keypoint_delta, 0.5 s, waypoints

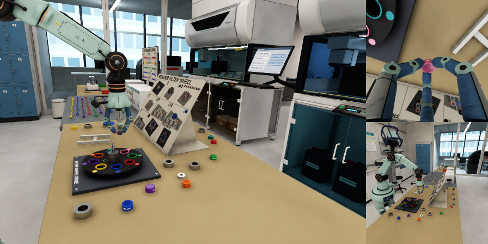R -234 261 782, 1 100 1, -35 -1 94, 19, tips 0 -15 146, 17 10 146, -15 8 146. Base. Camera 328, 1 27 96, 100 -4 0

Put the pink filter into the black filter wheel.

R542496396493500511509500485t500510495i487492494m514492493
